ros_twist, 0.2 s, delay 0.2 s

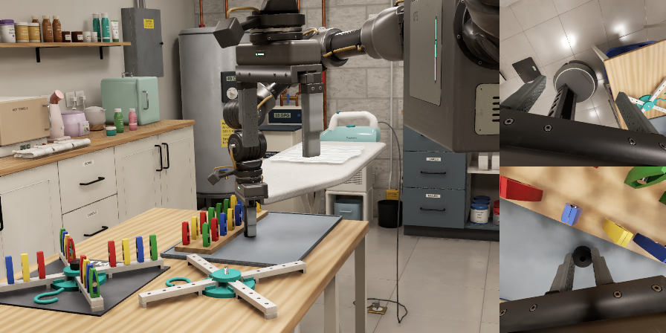R 444 -467 30, 0 0 -100, 26 -97 0, 27. L 384 311 355, 0 0 -100, 60 -80 0, 110. Base. Camera 400 1124 469, 2 -98 -17, -100 -2 -3

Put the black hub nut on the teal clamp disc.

right_twist: {linear: {x: 0.021, y: 0.186, z: 0.071}, angular: {x: 0.01, y: -0.02, z: 0.97}}
right_gripper: {position: 0.000}
left_twist: {linear: {x: 0.000, y: 0.000, z: 0.000}, angular: {x: 0.00, y: 0.00, z: 0.00}}
left_gripper: {position: 0.110}
cmd_vel: {linear: {x: 0.000, y: 0.000}, angular: {z: 0.00}}
